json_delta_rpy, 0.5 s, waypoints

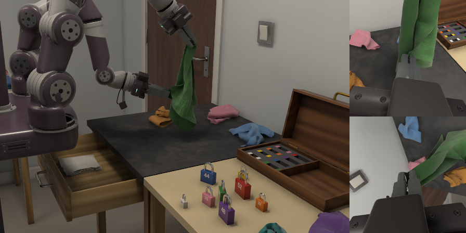R 543 -108 1185, 64 -1 -77, -76 13 -64, 8. L 483 -41 995, 89 -32 -32, -39 -91 -17, 2. Base. Camera -138 -1276 1363, 45 84 -31, 88 -47 2

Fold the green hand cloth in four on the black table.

{"right": {"position": {"x": -19.5, "y": -4.9, "z": -5.2}, "rotation": {"roll": 3.1, "pitch": 1.1, "yaw": -5.0}, "grip": 0.05}, "left": {"position": {"x": -20.7, "y": 31.7, "z": 29.5}, "rotation": {"roll": 11.1, "pitch": 1.1, "yaw": -10.2}, "grip": 0.04}, "base": {"forward": -0.3, "left": -0.1, "turn_left": 0.0}}
